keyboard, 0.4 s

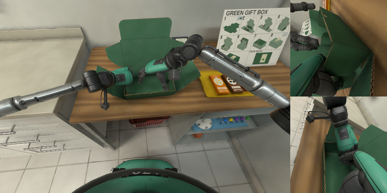R 33 376 329, 0 100 1, -92 0 40, 96, tips 15 -12 123, 21 105 124, 4 106 125, -13 107 122, -28 104 102. L -100 433 417, -11 68 72, -99 2 -17, 0, tips 13 -41 123, 21 -53 125, 3 -53 124, -12 -53 121, -28 -51 110. Base. Head 0 49. Camera 481, 0 82 58, 100 0 0

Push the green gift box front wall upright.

R> a3 f24 w6 e3
